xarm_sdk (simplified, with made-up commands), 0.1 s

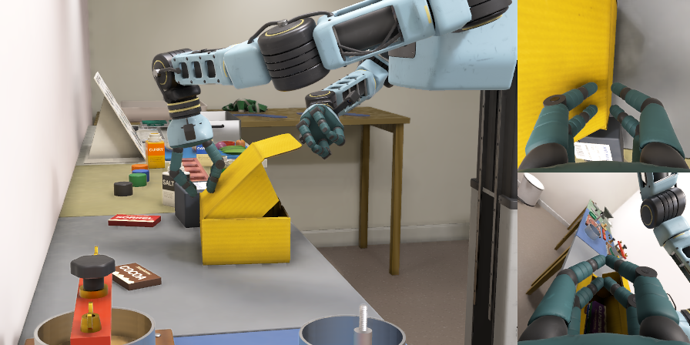R 253 -37 199, 14 98 -16, 65 3 76, 0, tips 19 -4 131, 19 8 131, -19 5 132, -19 -6 132. L 476 -44 112, -19 -1 -98, 98 4 -19, 17, tips 19 17 131, 19 -16 131, -19 -17 131, -19 17 131. Base. Camera 450 1366 385, -6 -98 -17, -100 6 0
right.set_servo_cartesian([253.1, -36.8, 199.0, 102.0, -39.4, 164.0])
right.set_gripper_position(0)
right.move_thumb(19.0, -3.7, 130.7)
right.move_index(18.6, 8.5, 130.8)
right.move_middle(-18.6, 5.4, 131.6)
right.move_ring(-18.6, -6.4, 131.6)
left.set_servo_cartesian([476.2, -44.3, 112.2, -169.0, -0.2, 92.5])
left.set_gripper_position(133)
left.move_thumb(18.5, 17.3, 131.3)
left.move_index(18.6, -16.3, 131.3)
left.move_middle(-18.6, -16.8, 131.1)
left.move_ring(-18.6, 16.8, 131.1)
base.move(0.0, 0.0, 0.0)

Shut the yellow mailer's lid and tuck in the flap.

right.set_servo_cartesian([253.5, -36.2, 198.9, 102.1, -39.4, 163.8])
right.move_thumb(19.0, 9.9, 123.4)
right.move_index(18.6, -10.9, 119.5)
right.move_middle(-18.6, -17.1, 118.4)
right.move_ring(-18.6, 15.9, 118.4)
left.set_servo_cartesian([476.2, -44.3, 111.6, -169.0, -0.2, 92.6])
left.set_gripper_position(140)
left.move_index(18.6, -17.4, 131.5)
left.move_middle(-18.6, -17.1, 131.5)
left.move_ring(-18.6, 16.7, 131.4)
base.move(-0.1, 0.1, 0.0)
